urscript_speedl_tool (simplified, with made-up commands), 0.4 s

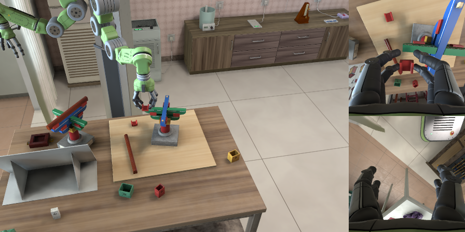R -964 921 1716, 0 100 0, 80 0 -60, 126, tips 18 -74 147, 18 74 147, -18 74 147, -18 -74 147. L -134 921 1195, 0 100 1, 100 0 -2, 26, tips 18 21 146, 18 -21 147, -18 -22 147, -18 22 147. Base. Camera 1937, 0 64 77, 100 0 0

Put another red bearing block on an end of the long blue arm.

right: speedl(in_tool([-0.001, 0.003, -0.001, 0.00, 0.00, 0.00]), a=5)
right: rq_move(0)
right: set_thumb([0.000, 0.000, 0.000])
right: set_index([0.000, 0.000, 0.000])
right: set_middle([0.000, 0.000, 0.000])
right: set_ring([0.000, 0.000, 0.000])
left: speedl(in_tool([-0.123, 0.165, -0.006, -0.01, 0.00, 0.16]), a=5)
left: rq_move(203)
left: set_thumb([0.000, 0.000, 0.000])
left: set_index([0.000, 0.000, 0.000])
left: set_middle([0.000, 0.002, 0.000])
left: set_ring([0.000, -0.003, 0.000])
set_base([0.000, 0.000, 0.000])
